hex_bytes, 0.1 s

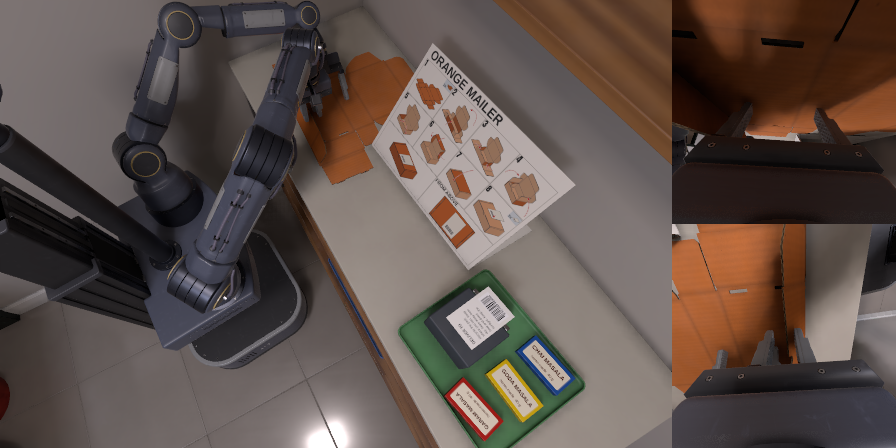R -114 811 689, 0 100 0, -92 0 -40, 28. L -69 847 763, 25 78 -58, 92 0 39, 90. Base. Camera 865, -6 91 40, 100 6 0

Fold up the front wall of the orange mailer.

7FF7E681A800800800BEE8008008008008008002E9800800800
